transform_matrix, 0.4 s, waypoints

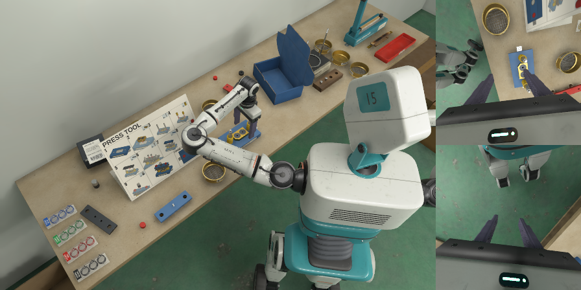R 284 -122 979, 0 0 -100, 37 93 0, 59. L 380 380 978, 1 0 -100, 71 71 1, 86. Base. Camera -557 370 2172, 57 7 -82, 14 -99 0
right matrix: -0.931 0.366 -0.002 0.284 0.366 0.931 0.000 -0.122 0.002 -0.001 -1.000 0.979; gripper: 0.059
left matrix: -0.705 0.709 0.007 0.380 0.709 0.705 0.003 0.380 -0.003 0.007 -1.000 0.978; gripper: 0.086
base: 0.000 0.000 0.000

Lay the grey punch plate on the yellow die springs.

right matrix: -0.931 0.366 -0.002 0.284 0.366 0.931 -0.001 -0.121 0.002 -0.001 -1.000 0.979
left matrix: -0.705 0.709 0.007 0.379 0.709 0.705 0.002 0.380 -0.004 0.007 -1.000 0.978
base: 0.023 0.002 0.194
